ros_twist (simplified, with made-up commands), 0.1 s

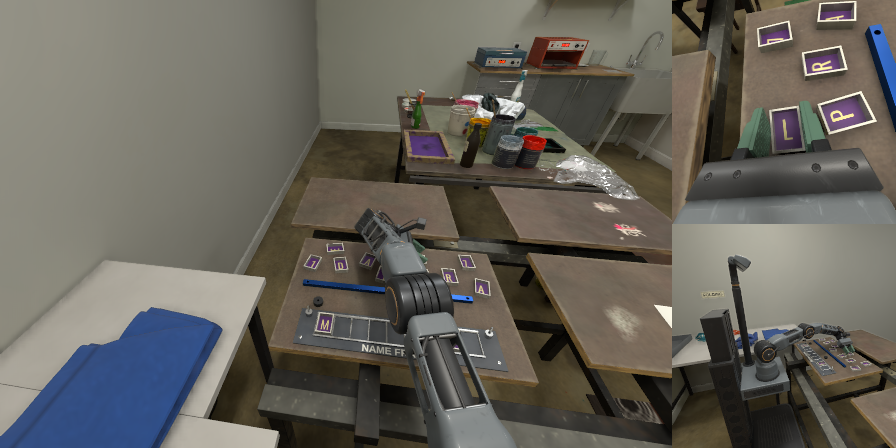R 682 26 27, 5 -81 -58, -100 -7 0, 37. Base. Head 9 37. Camera 26 179 628, 78 12 -61, 15 -99 0

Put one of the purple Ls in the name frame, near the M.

twist: {linear: {x: 0.000, y: 0.000, z: 0.020}, angular: {x: 0.00, y: 0.00, z: 0.00}}
gripper: {position: 0.034}
cmd_vel: {linear: {x: 0.000, y: 0.000}, angular: {z: 0.00}}
head: {pan: 0.00, tilt: 0.00}
